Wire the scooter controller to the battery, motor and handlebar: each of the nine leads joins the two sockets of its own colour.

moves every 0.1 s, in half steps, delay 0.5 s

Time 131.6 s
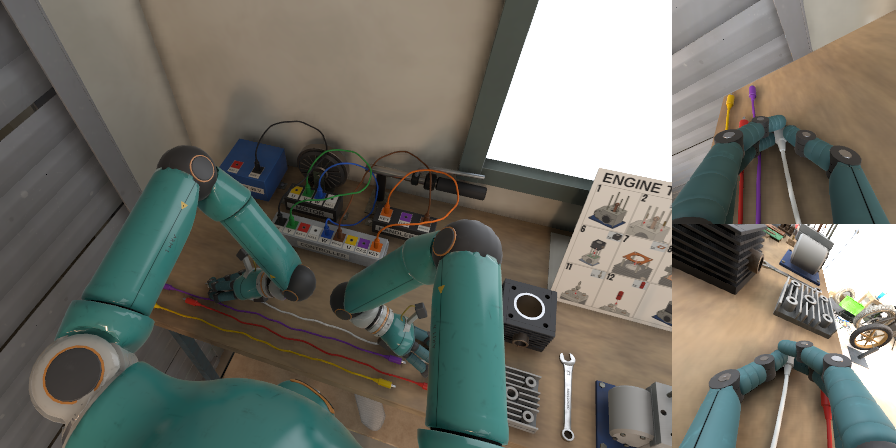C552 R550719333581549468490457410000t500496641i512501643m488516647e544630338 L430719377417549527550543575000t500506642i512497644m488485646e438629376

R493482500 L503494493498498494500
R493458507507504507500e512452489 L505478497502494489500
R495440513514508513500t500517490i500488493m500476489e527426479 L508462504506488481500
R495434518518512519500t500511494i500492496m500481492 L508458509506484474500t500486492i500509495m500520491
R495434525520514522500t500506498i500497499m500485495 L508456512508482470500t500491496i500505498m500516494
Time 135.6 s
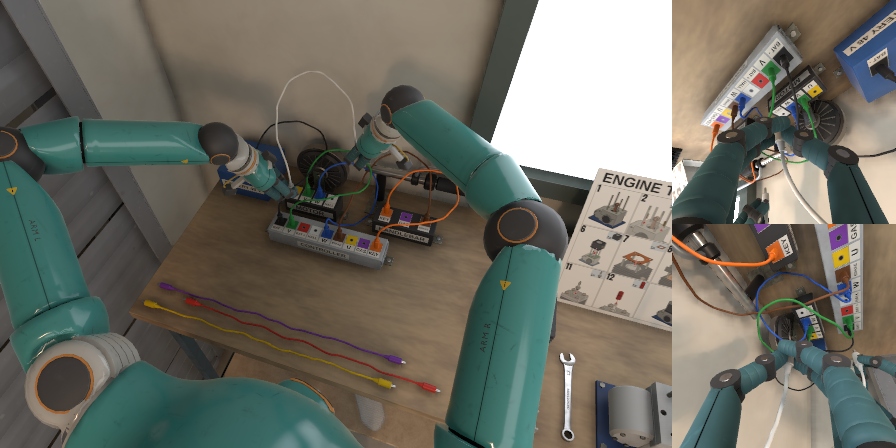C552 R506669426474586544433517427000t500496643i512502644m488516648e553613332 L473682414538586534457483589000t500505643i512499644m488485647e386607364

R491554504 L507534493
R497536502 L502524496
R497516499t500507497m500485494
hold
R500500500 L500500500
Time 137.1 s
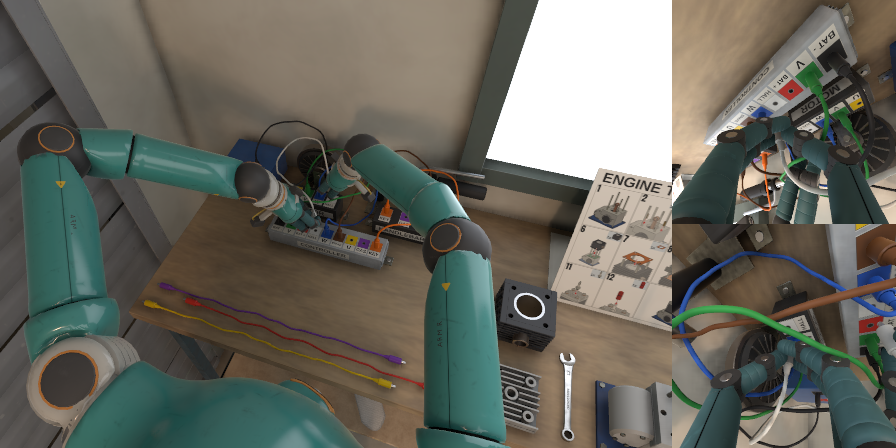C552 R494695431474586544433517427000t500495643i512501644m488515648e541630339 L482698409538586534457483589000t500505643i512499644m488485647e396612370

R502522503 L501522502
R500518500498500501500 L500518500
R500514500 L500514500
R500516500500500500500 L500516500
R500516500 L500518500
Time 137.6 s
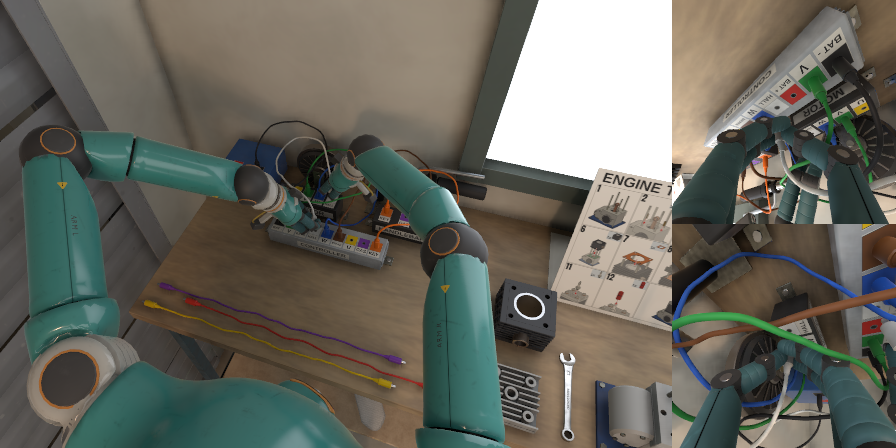C552 R495699432471586543433513427000t500495643i512501644m488515648e540634339 L482701408540585533457486589000t500505643i512499644m488485647e396614371

R500514500
Rt500511495i500493496m500483493 Lt500490495i500506497m500515494
Rt500513493i500491495m500481492 L498508501t500488494i500508496m500518493
Rt500516491i500489494m500478491 Lt500485492i500510495m500520492
Rt500518489i500487493m500476489 Lt500483490i500512493m500522490
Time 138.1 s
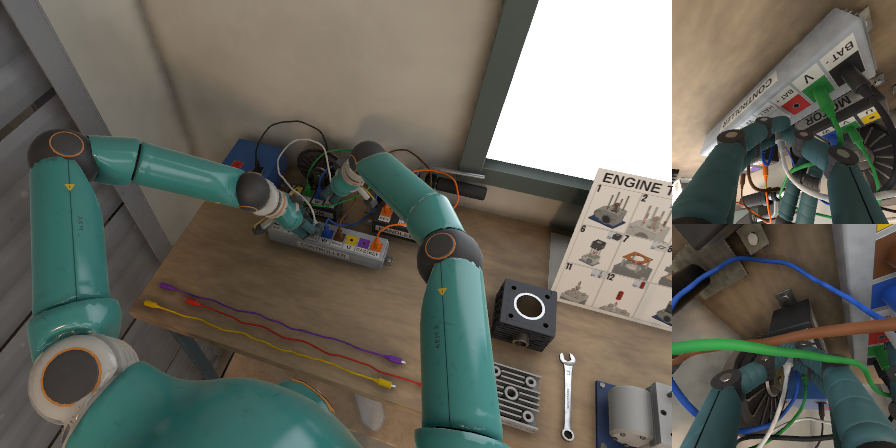C552 R495702432470585543433513427000t500495643i512501644m488515648e540637339 L482705408540585533457486589000t500505643i512499644m488485647e396616372

Rt500520488i500486492m500474488 Lt500481488i500514492m500524489
Rt500521487i500485491m500473487 L498508501t500480487i500514492m500525488
R502514499 L498514504t500480488
R503520501 L496522505
R501520502
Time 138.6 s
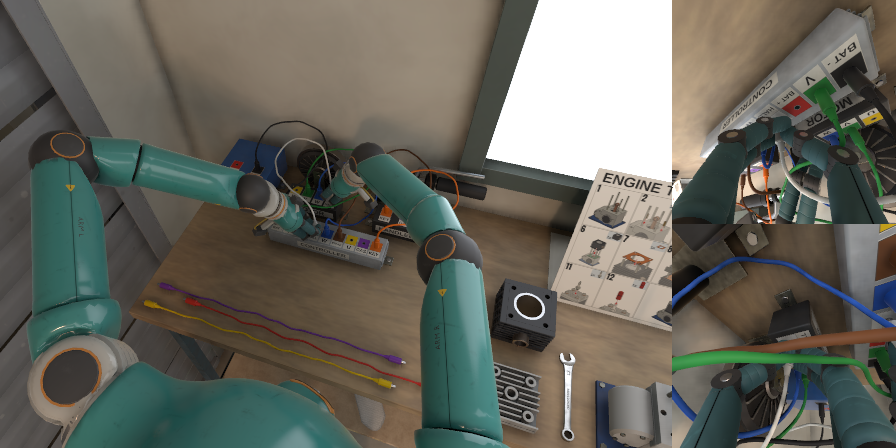C552 R495703432470585543433513427000t500496642i512500644m488515648e540638339 L482706408540585533457485589000t500505642i512500643m488485647e396617372

R501518502 L495518503
hold
hold
hold
R503510501t500519488i500486492 L495508503t500481489m500525489e501498502
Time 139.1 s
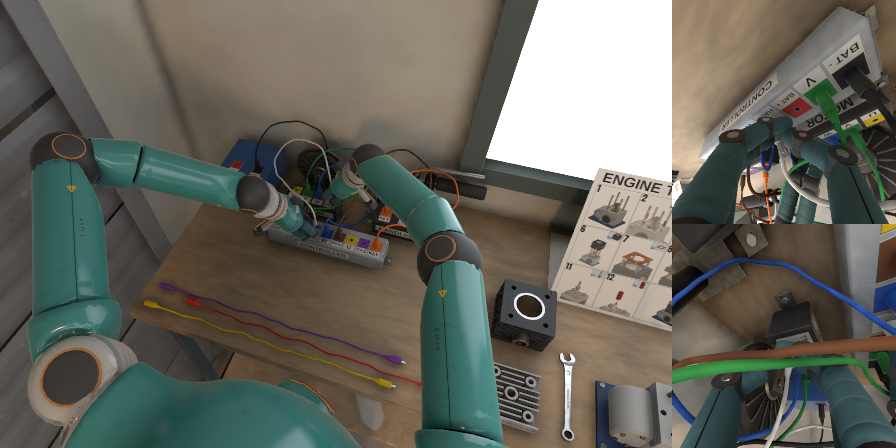C552 R495703432470585543433513427000t500497642i512499643m488515648e540638339 L482707408541585533457485589000t500504641i512501643m488485647e396618372

R503506501t500512493i500493495m500480491 L495504503t500488494i500506496m500519492e502496499
R501504502t500497500i500506500m500492496 Lt500502501i500493501m500507497e502496496
R500502500t500487504i500516503m500500499 L497502502t500512503i500484503m500499499
R499494498501500494500t500485504i500515503m500501499 L500494500502498503500t500514503i500485503m500498499
R494486499504500488500t500486504i500512503 L502486499505498507500t500515504i500488503
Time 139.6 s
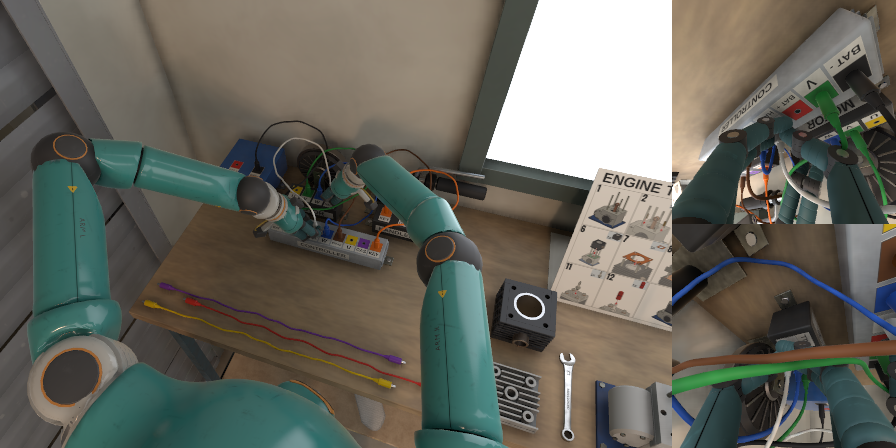C552 R495703432470585543433513427000t500497642i512499643m488515648e540638339 L482707408541585533457486589000t500504641i512501643m488485647e397617372

R493480497505500487500t500493501 L505480497506500508500t500511503
R492482496504500488500t500499500m500501500e486470497 L505480494506500508500
R497488499e489480498 L505488494505500507500t500501500
Lt500497499
Rt500501500 L500502500t500496499
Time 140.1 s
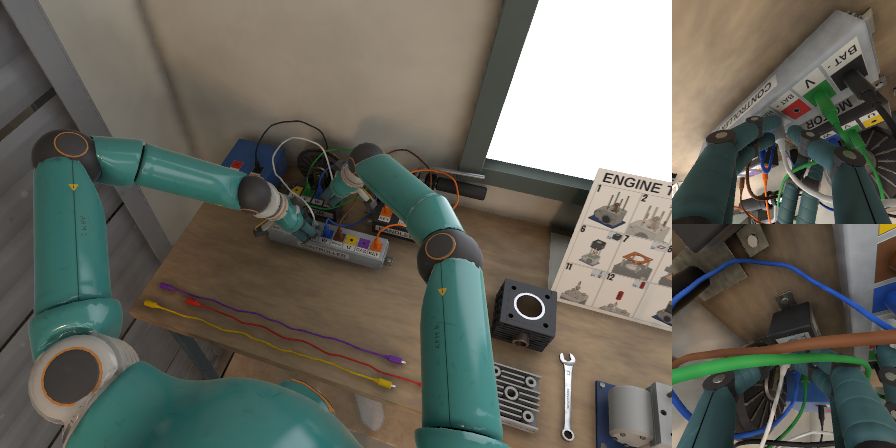C552 R495702433474586544433516427015t500483645i512514646m488516647e539636339 L482706409538586535457483589015t500517645i512486646m488483646e397616372

R500500500
Lt500498500
hold
L500502500
L500504500
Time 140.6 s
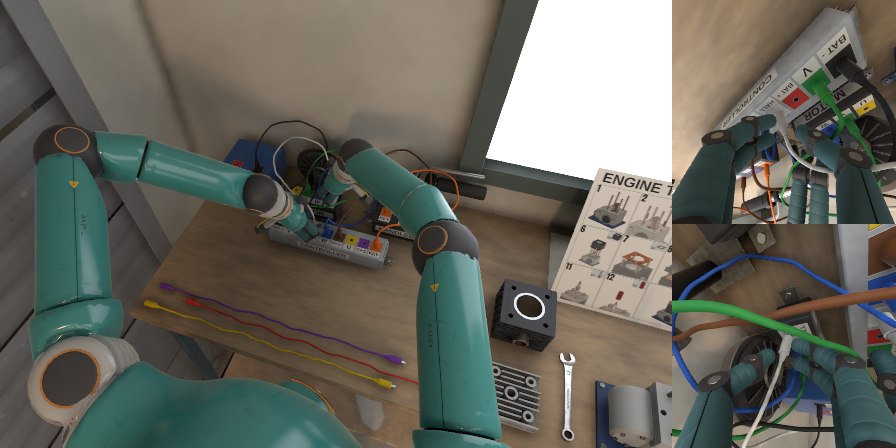C552 R494699432478587545434521428017t500482646i512516647m488516647e537632339 L482703408534586538458478588019t500519646i512484647m488483646e399614372

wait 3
R503502501t500505500i500495500m500495500 Lt500494500i500505500m500504501
R506504501 L499500503497500499500
Rt500505500i500495500m500495500 Lt500494500i500506500m500505500
Rt500505500i500494500m500495500 Lt500494500i500506500m500506500
Rt500505500i500495500m500495500 Lt500494500i500506500m500506500
Rt500505500i500494500m500495500 Lt500494500i500506500m500506500
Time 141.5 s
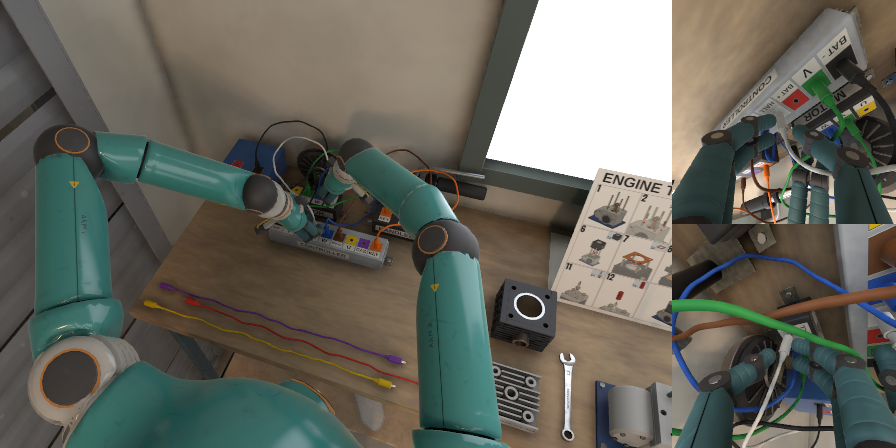C552 R494699432478587545434521428017t500482646i512516647m488516647e537632339 L482703408534586538458478588017t500518646i512484647m488483646e399614372

R497502499t500505500i500495500m500494500 L501502497t500499500i500505500m500506500
R496504498t500508496i500494497m500493497 L501504497t500491496i500506497m500507497
R497508499t500516491i500489494m500487493 L500508500t500480489i500513493m500516492
R500512500t500525485i500482490m500479489 L500510500t500473484i500518490m500521489
R500516500500500500500i500484492 L498514501i500515492
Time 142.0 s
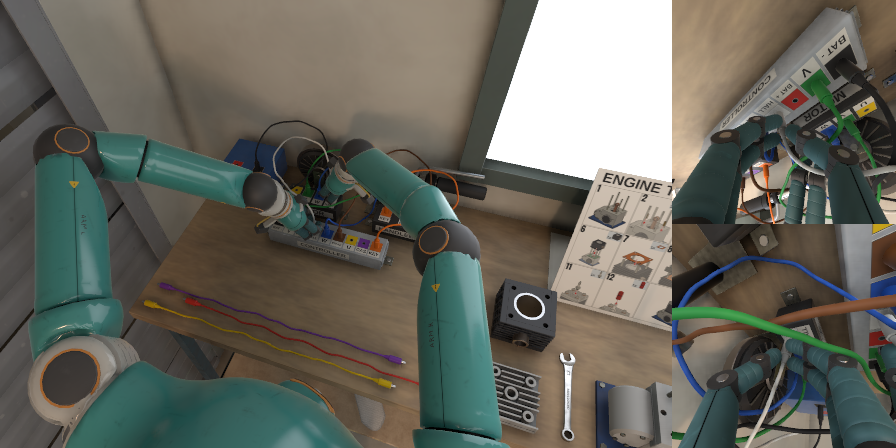C552 R494700432478587545434521428001t500490646i512508647m488509647e538632339 L482703408534586537458479588001t500509646i512492647m488490647e399614372

R502520499t500522488 L497518499t500476486
R504526499 L497522499
R504532499 L496528501
R504538499t500520488 L496532501e509510506
R504542499 L493536500e509510506
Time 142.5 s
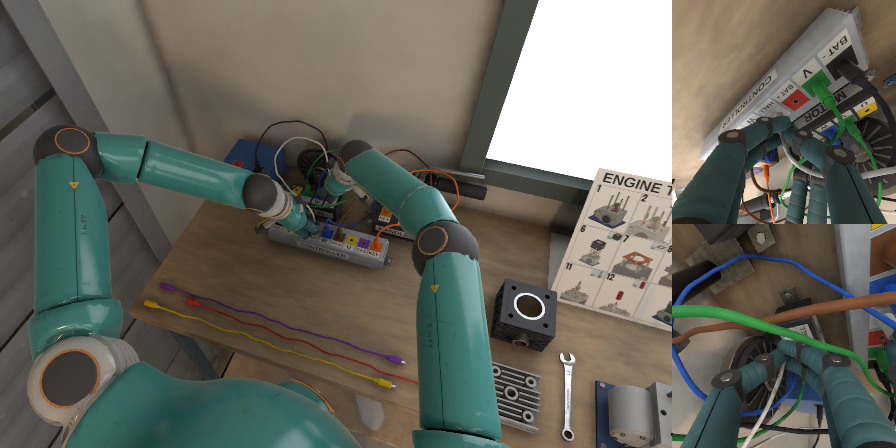C552 R493700432478586545434521428000t500495644i512500644m488508647e538632339 L482704408535586537458479588000t500506645i512501644m488492647e399614372

R503540501
L493536500496500505500
hold
hold
R501520502t500520489 L493520500t500477487i500511494m500520490
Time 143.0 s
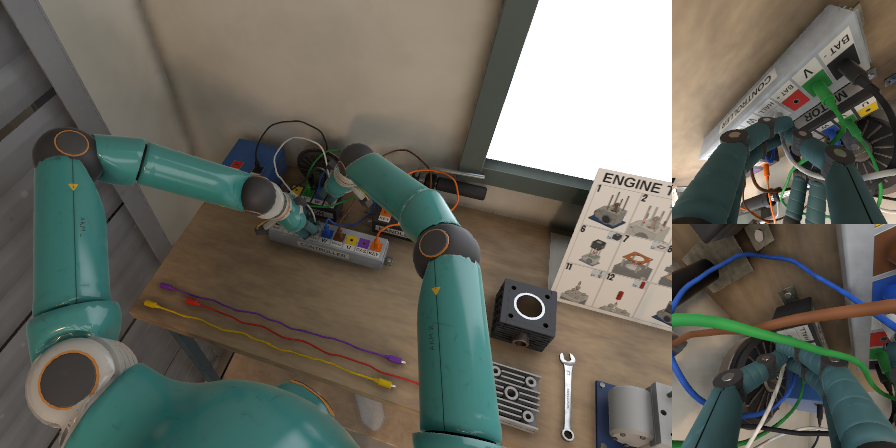C552 R494702432477585547434522428000t500496643i512500644m488509647e538634339 L483704408536585538458479588000t500506645i512501644m488492647e399615372

R501508502t500512493i500494496m500485493 L493508500t500484491i500505497m500514493
R501504502t500498499i500507500m500498497 L496504501t500500498i500492501m500501498
R501504502t500488502i500515502m500507499 L496502501t500511501i500484503m500493500
R500500500t500486503i500515503m500508500 L499500498t500513501i500484503m500492500
R498494501t500485503m500509501 L503496498t500513501m500492500
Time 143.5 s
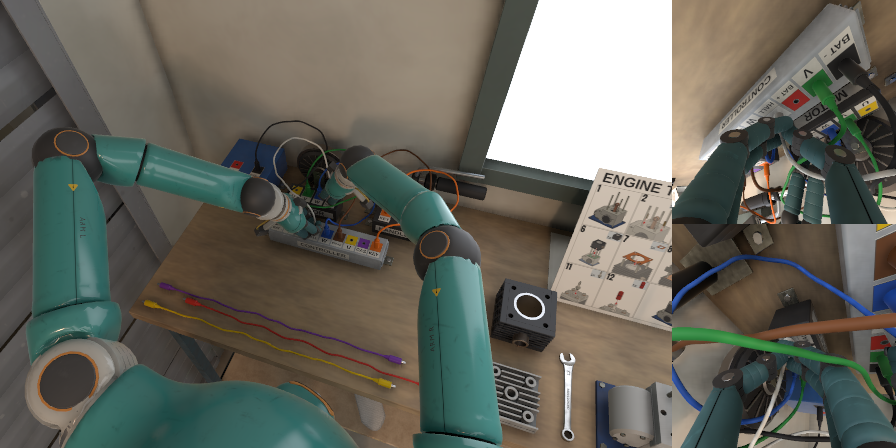C552 R494702432477585547434522428000t500496643i512500644m488509647e538634339 L482704408537585538458478588000t500506645i512501644m488492647e399615372

Rt500493501m500505501 Lt500505500
Rt500498500i500502500m500502500 Li500498500m500499500
Rt500502500m500499500 Lt500498500
Rm500499500
Lt500499500
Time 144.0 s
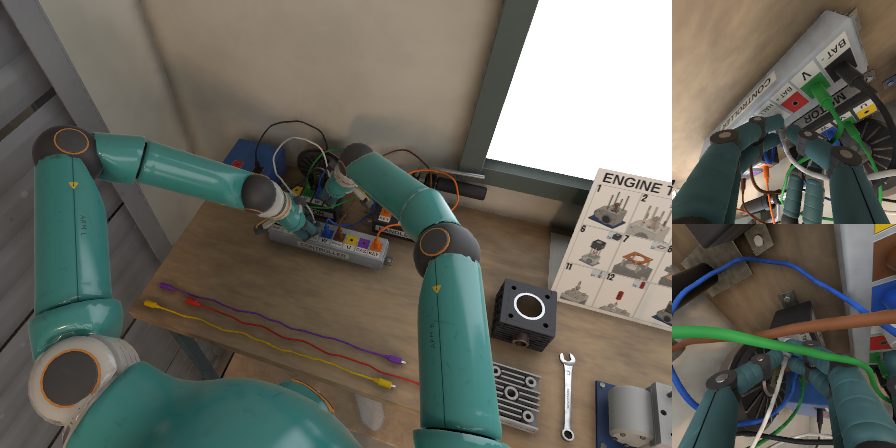C552 R494701432478586545434521428011t500485645i512513646m488514646e538633339 L482704408535586537458479588012t500516645i512487646m488486647e399614372

hold
hold
R500504500
hold
hold
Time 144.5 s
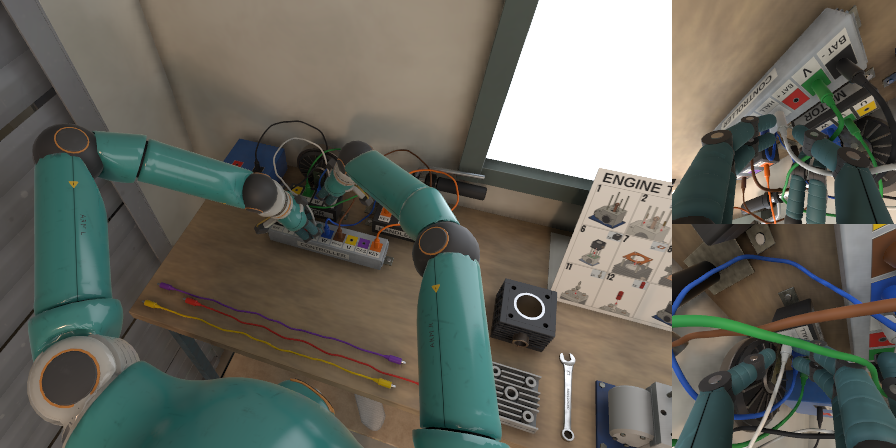C552 R494701432478586545434521428017t500483646i512516646m488517647e538633339 L482703408534586537458479588017t500518645i512484647m488483647e399614372

R499502498
hold
R504492495t500498500i500502500m500502500 L496492498t500502500i500498500m500499500
R508476490 L491476494
R512460479499500498500m500501500e520452491 L484462491499502503500e484472480
R515452468494496495500 L475454488497504507500m500499500
R520450459489494488500 L468452488494508516500
